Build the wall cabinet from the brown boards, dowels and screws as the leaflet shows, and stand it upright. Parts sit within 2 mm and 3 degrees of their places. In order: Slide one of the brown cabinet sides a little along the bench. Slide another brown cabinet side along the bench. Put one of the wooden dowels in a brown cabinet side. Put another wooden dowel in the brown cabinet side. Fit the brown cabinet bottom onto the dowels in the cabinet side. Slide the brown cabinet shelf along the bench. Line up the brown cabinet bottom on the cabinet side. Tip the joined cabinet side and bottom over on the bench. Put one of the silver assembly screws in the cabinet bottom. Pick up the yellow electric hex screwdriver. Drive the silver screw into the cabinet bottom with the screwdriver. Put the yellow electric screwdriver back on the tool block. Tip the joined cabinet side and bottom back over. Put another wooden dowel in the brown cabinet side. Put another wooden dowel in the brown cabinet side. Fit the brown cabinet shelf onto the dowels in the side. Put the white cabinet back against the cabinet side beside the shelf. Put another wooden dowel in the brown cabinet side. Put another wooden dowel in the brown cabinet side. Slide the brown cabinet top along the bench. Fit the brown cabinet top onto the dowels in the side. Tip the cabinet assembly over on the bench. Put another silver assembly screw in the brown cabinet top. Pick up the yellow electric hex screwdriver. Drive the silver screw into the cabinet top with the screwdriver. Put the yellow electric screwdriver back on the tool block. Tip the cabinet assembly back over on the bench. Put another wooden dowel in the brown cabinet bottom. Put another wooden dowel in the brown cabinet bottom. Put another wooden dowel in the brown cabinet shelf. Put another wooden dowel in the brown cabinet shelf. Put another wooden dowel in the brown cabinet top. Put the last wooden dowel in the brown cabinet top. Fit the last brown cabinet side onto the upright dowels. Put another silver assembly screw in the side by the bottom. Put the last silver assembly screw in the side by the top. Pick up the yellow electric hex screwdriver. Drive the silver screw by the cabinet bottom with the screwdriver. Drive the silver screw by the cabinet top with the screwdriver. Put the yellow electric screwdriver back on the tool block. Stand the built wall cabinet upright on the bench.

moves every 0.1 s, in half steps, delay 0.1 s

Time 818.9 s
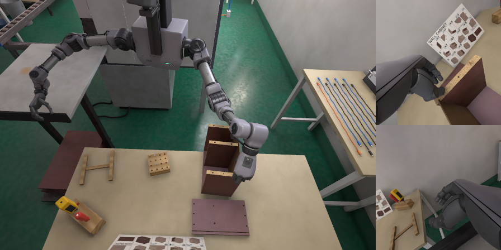C553 R300716431567549444436500423042t515518625i523576626m505576625r487576622l466576609e325663539 L560696333501600499536500593015t515467624i522437626m505438625r489460566l473462559e547677427

hold
Lt500503502
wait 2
L493538505t500504502
L495528503
L497514500t500504502
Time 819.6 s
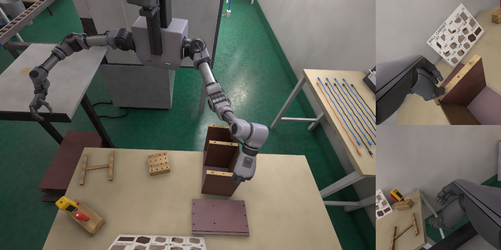C553 R300716431567550444436500423042t515518625i523576626m505576625r487576622l466576609e325663539 L560696333500600500536500593015t515468624i522437626m505438625r489460566l473462559e546676427

L498498499t500504501
L497474497
L491454498500504500500
L466454500503516497500t500500499i500499499m500499500
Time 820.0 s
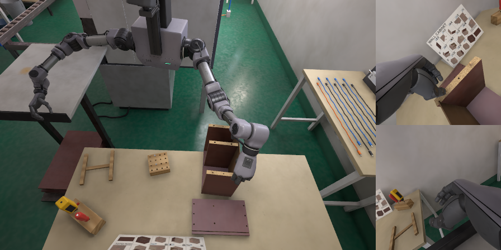C553 R299716432567550444436500423042t515518625i523576626m505576625r487576622l466576609e325662539 L560692333500600501536499593019t515471626i522437626m505438625r489460566l473462559e545671425

L439472504505528494500t500498499i500499500
L425484508506534492500i500499500
L421488507506536492500
L423494508505536494500
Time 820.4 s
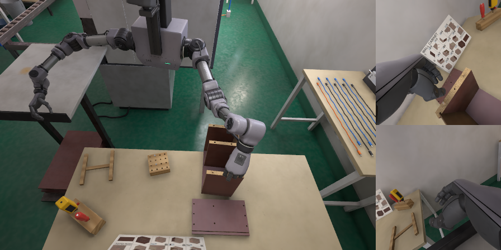C553 R300715432567550444436500423042t515518625i523576626m505576625r487576622l466576609e325662539 L547686334505600504554494584018t515470625i522436625m505437625r489460566l473462559e537667421

L423496511507536495500
L425500515507536495500
L425504515505534497500
L425508518504534498500
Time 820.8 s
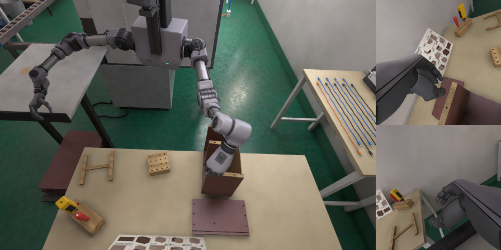C553 R300715432567550444436500423042t515518625i523576626m505576625r487576622l466576609e325662539 L531685337511599506574488566018t515470625i522437625m505437625r489460566l473462559e528665420

L425514521504536498500
L425520524504536498500
L425526524506534500500
L427534525504534501500
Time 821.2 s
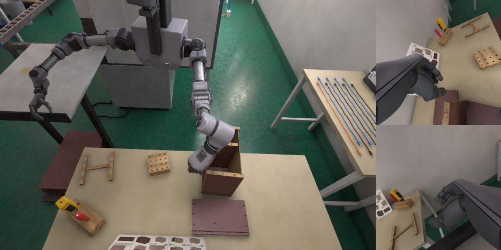C553 R300716432567550444436500423042t515518625i523576626m505576625r487576622l466576609e325662539 L515689342514599505589485544018t515470625i522437625m505437625r489460566l473462559e520668420

L426540529504536501500
L425548531503538503500
L426554532503536503500
L430560533502534504500
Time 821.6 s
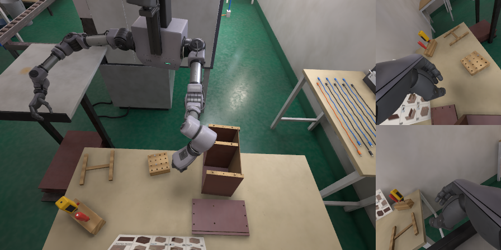C553 R300716432567550444436500423042t515518625i523576626m505576625r487576622l466576609e325662539 L499698348514599504597486518018t515470625i522437625m505437625r489460566l473462559e512675422

L429564535502534504500
L434566536502532504500
L434570536500532506500
L435572537502532507500
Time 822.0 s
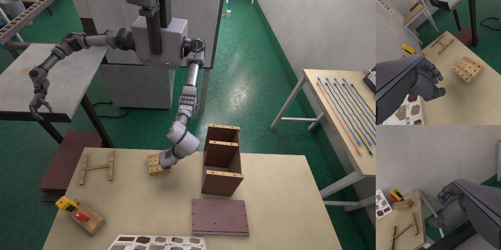C553 R300716432567550444436500423042t515518625i523576626m505576625r487576622l466576609e325662539 L484712356512599501599488493018t515470625i522437625m505437625r489460566l473462559e504684427

L438572537502530507500
L439574538502530507500
L441574539501530508500
L443574541501528508500
